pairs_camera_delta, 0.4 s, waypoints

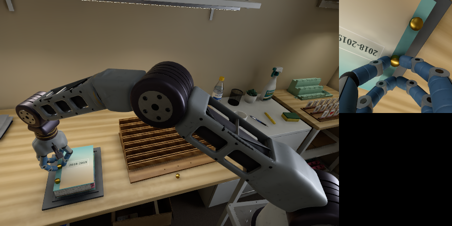R -406 176 690, -18 75 64, -69 37 -62, 10, tips 18 -13 146, 18 13 146, -18 6 146, -18 -4 146. Base. Camera 1458, 10 -81 -58

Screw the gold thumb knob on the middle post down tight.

position x=+15 y=-2 z=+6 rotation rx=-5.0 ry=+43.6 rz=+31.3 grip=-10 thumb thumb_x=+0 thumb_y=+13 thumb_z=-5 index index_x=+0 index_y=-19 index_z=-9 middle middle_x=+0 middle_y=-17 middle_z=-9 ring ring_x=+0 ring_y=+18 ring_z=-10 | base forward=+0 left=+0 turn_left=+0.0
